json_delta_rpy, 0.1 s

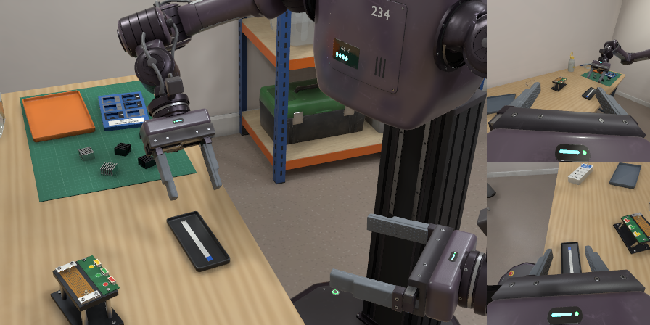R 475 -41 112, 21 72 -67, 96 -28 0, 64. L 510 330 224, 36 -93 -7, -93 -36 -1, 110. Camera 1044 739 752, -56 -64 -53, -76 65 0

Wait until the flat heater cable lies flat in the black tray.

{"right": {"position": {"x": -1.0, "y": -4.6, "z": 3.9}, "grip": 0.63}}
